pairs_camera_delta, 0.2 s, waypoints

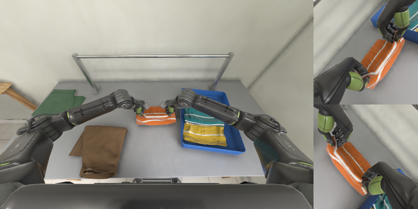R 77 59 649, 0 76 66, -35 -62 71, 0, tips 17 45 122, 22 58 126, 4 54 124, -13 51 122, -28 53 109. L -96 62 645, 0 75 66, -33 62 -71, 0, tips 17 -45 121, 20 -58 126, 4 -56 125, -13 -51 122, -28 -54 109. Base. Head 0 52. Camera 652, 0 -61 -79

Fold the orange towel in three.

R: position x=-4 y=-27 z=+32 rotation rx=-5.1 ry=+0.0 rz=+0.0 thumb thumb_x=+1 thumb_y=+16 thumb_z=-8 index index_x=-1 index_y=-15 index_z=-6 middle middle_x=+1 middle_y=-5 middle_z=-2 ring ring_x=+0 ring_y=+0 ring_z=+0 little little_x=+0 little_y=+0 little_z=+0 | L: position x=-6 y=-25 z=+32 rotation rx=-2.6 ry=+0.0 rz=+0.1 thumb thumb_x=+1 thumb_y=-15 thumb_z=-7 index index_x=+0 index_y=+15 index_z=-6 middle middle_x=+0 middle_y=+6 middle_z=-3 ring ring_x=+0 ring_y=+0 ring_z=+0 little little_x=+0 little_y=-1 little_z=+0 | base forward=+0 left=+0 turn_left=+0.0
